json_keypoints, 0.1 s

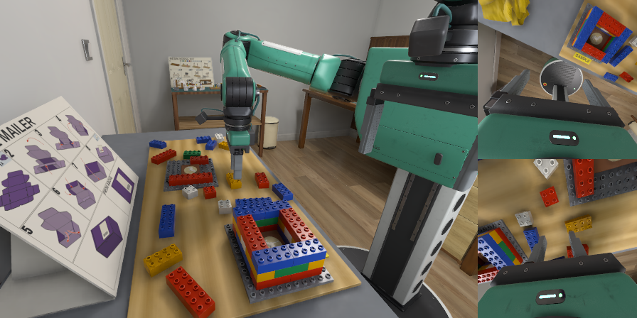R 501 -238 84, 0 -1 -100, -38 -93 0, 46. L 455 133 259, 0 0 -100, 0 -100 0, 110. Base. Camera 799 264 389, -47 -77 -42, -86 51 3
{"right": {"points": [500.7, -237.2, 204.4, 513.5, -207.3, 84.3, 488.6, -268.7, 84.6]}, "left": {"points": [454.8, 133.2, 379.3, 454.6, 68.5, 259.2, 454.6, 198.5, 259.4]}, "base": [0.0, 0.0, 0.000]}

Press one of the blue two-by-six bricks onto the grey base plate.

{"right": {"points": [495.3, -181.8, 200.5, 508.5, -152.1, 80.3, 482.9, -213.3, 80.7]}, "left": {"points": [454.9, 133.3, 379.2, 454.6, 68.5, 259.1, 454.6, 198.5, 259.3]}, "base": [-0.1, 0.0, 0.000]}
